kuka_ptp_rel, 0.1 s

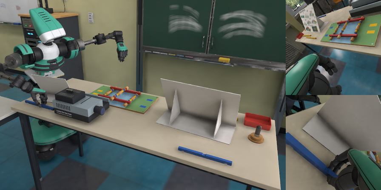R joints 101 63 -79 68 124 -88 -103, 587 -362 7, 21 6 -98, -25 97 0, 9, tips 15 35 124, 23 59 125, 6 59 125, -10 40 64, -21 39 58. L joints 137 71 -101 89 104 -70 -4, 600 356 159, -2 -4 -100, -92 39 0, 32, tips 15 -23 124, 23 -70 125, 6 -71 126, -10 -40 66, -21 -39 59. Torso joints 112. Base. Camera 1947 -991 715, -57 70 -42, 77 64 2

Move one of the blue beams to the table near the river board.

R: PTP_REL {A1 0.68, A2 0.06, A3 0.37, A4 0.11, A5 -0.09, A6 -0.77, A7 0.65}
R: GRIP(0.0)
R: SET_index({index_x -0.7, index_y -2.4, index_z 0.1})
R: SET_middle({middle_x 0.0, middle_y -0.9, middle_z 0.6})
R: SET_ring({ring_x 0.0, ring_y 0.0, ring_z -1.8})
L: PTP_REL {A1 0.06, A2 -0.12, A3 0.06, A4 -0.10, A5 -0.36, A6 -0.14, A7 0.30}
L: GRIP(32.6)
